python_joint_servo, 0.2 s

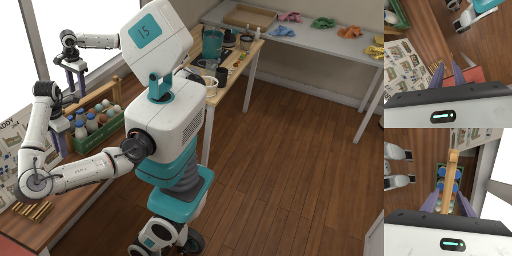R joints 110 11 -93 60 -73 100 -33, 543 -62 293, 0 1 -100, 99 -11 0, 56. L joints 118 68 -80 123 -60 113 -44, 310 291 323, 0 0 -100, -96 28 0, 26. Torso joints 364. Base. Camera -442 891 1184, 30 -71 -64, -90 -44 6
right.servo_j([1.918, 0.185, -1.623, 1.045, -1.272, 1.745, -0.583])
right.gripper.move(0.056)
left.servo_j([2.055, 1.193, -1.391, 2.146, -1.048, 1.977, -0.771])
left.gripper.move(0.026)
torso.move(0.364)
base.move(0.000, 0.000, 0.000)

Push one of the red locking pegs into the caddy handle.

right.servo_j([1.917, 0.186, -1.623, 1.046, -1.273, 1.744, -0.583])
left.servo_j([2.055, 1.192, -1.391, 2.146, -1.047, 1.976, -0.770])
base.move(0.000, 0.000, -0.003)
